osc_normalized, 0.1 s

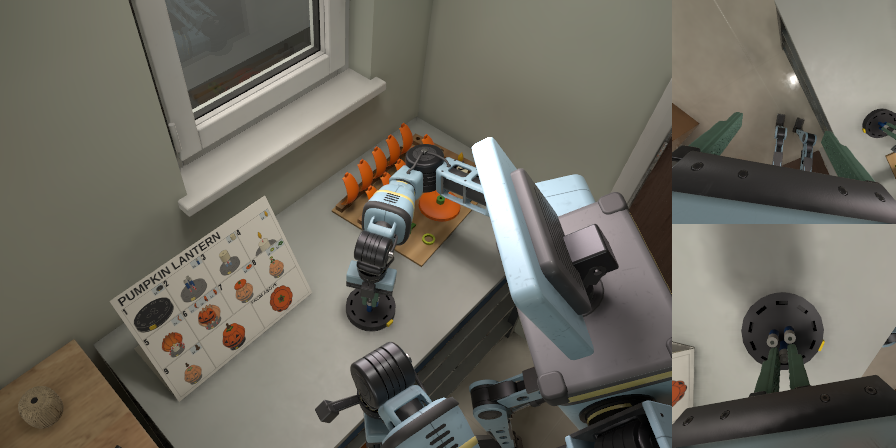R 456 -229 62, 0 0 -100, -95 31 1, 12. L 494 179 307, 0 0 -100, 0 -100 0, 110. Base. Camera 574 527 1262, -3 -64 -77, -100 5 -1

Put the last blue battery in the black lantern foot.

[0.000, 0.000, -0.015, 0.000, 0.000, 0.000, 0.84, 0.000, 0.000, 0.000, 0.000, 0.000, 0.000, -1.00, 0.000, 0.000, 0.000]
